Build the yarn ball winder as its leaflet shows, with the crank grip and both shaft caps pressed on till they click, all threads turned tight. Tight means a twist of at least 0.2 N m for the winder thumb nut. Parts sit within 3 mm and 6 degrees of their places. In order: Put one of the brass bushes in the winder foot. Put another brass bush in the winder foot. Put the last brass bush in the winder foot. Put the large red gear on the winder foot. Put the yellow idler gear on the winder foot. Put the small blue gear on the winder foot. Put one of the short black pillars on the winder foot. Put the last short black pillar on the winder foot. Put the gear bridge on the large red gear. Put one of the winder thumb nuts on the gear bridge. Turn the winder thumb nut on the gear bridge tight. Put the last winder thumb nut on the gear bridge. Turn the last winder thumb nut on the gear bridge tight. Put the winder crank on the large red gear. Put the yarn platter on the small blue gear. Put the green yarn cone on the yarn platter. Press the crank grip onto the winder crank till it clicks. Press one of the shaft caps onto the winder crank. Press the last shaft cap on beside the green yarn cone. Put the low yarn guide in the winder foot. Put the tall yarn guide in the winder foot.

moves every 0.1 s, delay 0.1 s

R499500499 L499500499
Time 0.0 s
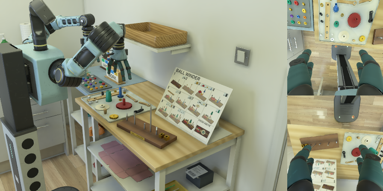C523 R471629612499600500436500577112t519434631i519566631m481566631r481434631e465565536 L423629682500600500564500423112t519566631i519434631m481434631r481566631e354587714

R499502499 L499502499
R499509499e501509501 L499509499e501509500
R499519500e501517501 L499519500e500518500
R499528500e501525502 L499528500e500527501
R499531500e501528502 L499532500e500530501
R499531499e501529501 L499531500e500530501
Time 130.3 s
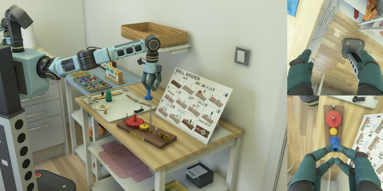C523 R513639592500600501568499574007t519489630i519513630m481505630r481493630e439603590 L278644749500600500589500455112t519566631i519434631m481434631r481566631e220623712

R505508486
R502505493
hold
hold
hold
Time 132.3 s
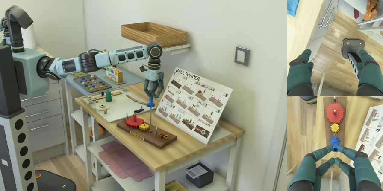C523 R515646588500600500569500572007t519489630i519513630m481505630r481493630e440607590 L278644749500600500589500455112t519566631i519434631m481434631r481566631e220623712

R499522500
R499531500
R499539500
R499544500
R499547500
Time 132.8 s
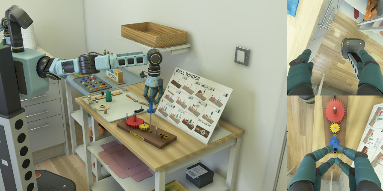C523 R515657588500600500569501572007t519489630i519512630m481505630r481493630e439610587 L278644749500600500589500455112t519566631i519434631m481434631r481566631e220623712

R499548501e499513494
R499547501e500513495
R500541501e501513497
R500535501
R500526501
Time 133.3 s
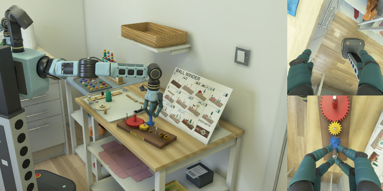C523 R515673588499600500569500572007t519489630i519512630m481505630r481493630e439614586 L278644749500600500589500455112t519566631i519434631m481434631r481566631e220623712

R499518501
R499510501
hold
hold
R500500501
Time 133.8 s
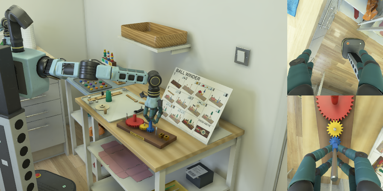C523 R514681588500600500569500572007t519489630i519512630m481505630r481493630e439615585 L278644749500600500589500455112t519566631i519434631m481434631r481566631e220623712

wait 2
Rt500507497i500491496m500490495r500510495
Rt500502499i500497499m500497499r500503499
Rt500499500i500501500m500501500r500499500
Rt500497500i500503500m500503500r500497500
Rt500496500i500505500m500505500r500495500
Rt500494500i500507500m500511500r500491500
Rt500494500i500504500
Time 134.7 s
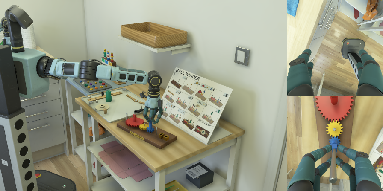C523 R515681588499600500569500572015t519484631i519515630m481509631r481489631e439616586 L278644749500600500589500455112t519566631i519434631m481434631r481566631e220623712

Rt500498500i500502501m500508500r500494500
R499497500
R499489500
R499480500
R499470499
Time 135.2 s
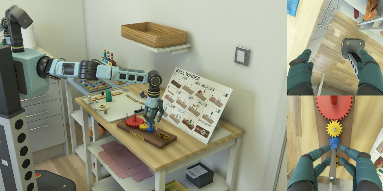C523 R515680588500600500569500572021t519481631i519519631m481518631r481482631e439615586 L278644749500600500589500455112t519566631i519434631m481434631r481566631e220623712

R499464499
R498461499
R498461500
R496462504
R493464511
